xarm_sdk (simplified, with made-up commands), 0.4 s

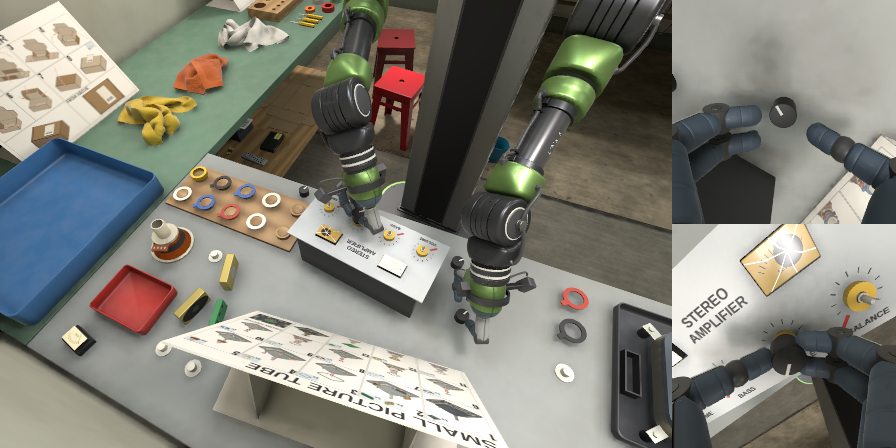R 482 -26 132, -3 -5 -100, -49 -87 6, 16, tips 0 -15 127, 12 18 131, -12 18 131. L 511 232 35, -4 -2 -100, 84 54 -5, 35, tips 0 26 130, 12 -25 131, -12 -25 131. Base. Camera 854 176 703, -48 -33 -81, -53 85 -4
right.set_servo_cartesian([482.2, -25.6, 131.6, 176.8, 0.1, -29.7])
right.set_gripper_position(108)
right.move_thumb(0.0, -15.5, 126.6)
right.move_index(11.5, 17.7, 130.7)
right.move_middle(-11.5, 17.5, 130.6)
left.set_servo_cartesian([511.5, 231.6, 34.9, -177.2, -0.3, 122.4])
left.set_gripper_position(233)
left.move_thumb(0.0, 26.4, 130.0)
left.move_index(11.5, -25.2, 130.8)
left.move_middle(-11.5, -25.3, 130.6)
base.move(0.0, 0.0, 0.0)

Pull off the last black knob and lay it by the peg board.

right.set_servo_cartesian([474.7, -35.9, 159.0, 177.0, 0.0, -28.7])
right.set_gripper_position(3)
right.move_thumb(0.0, -1.6, 119.8)
right.move_index(11.5, 2.3, 122.2)
right.move_middle(-11.5, 2.9, 122.4)
left.set_servo_cartesian([506.6, 213.9, 137.4, -177.4, 0.1, 119.4])
left.set_gripper_position(230)
left.move_thumb(0.0, 26.3, 129.6)
left.move_index(11.5, -26.0, 130.7)
left.move_middle(-11.5, -25.3, 130.5)
base.move(0.1, 0.0, 0.0)
